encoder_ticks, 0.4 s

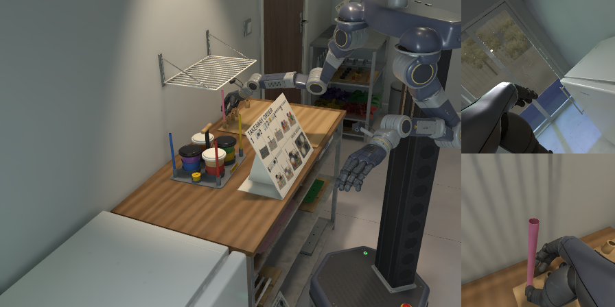R joints 71 40 -43 46 14 -33 63, 490 -678 99, 51 4 -86, 9 -100 0, 30, tips 15 24 124, 24 69 125, 7 69 125, -9 40 66, -22 39 60. L joints -8 -32 36 135 2 -42 17, 360 388 287, 43 25 -87, -75 -43 -50, 96, tips 15 12 123, 21 -106 124, 4 -106 125, -13 -107 122, -28 -104 102. Torso joints 726. Base. Camera 906 1380 1009, -18 -86 -48, -97 23 -5
2853,2508,1556,2571,2203,1670,2761,30,15,24,124,24,69,125,7,69,125,-9,40,66,-22,39,60,1956,1685,2459,3588,2075,1566,2244,96,15,12,123,21,-106,124,4,-106,125,-13,-107,122,-28,-104,102,726,0,0,2048

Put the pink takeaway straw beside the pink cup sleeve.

2827,2516,1563,2524,2194,1703,2777,30,16,24,124,24,70,125,7,69,125,-9,40,66,-21,39,59,1957,1684,2459,3588,2076,1567,2244,96,15,12,123,21,-106,124,4,-106,125,-13,-107,122,-28,-104,102,726,0,0,2048
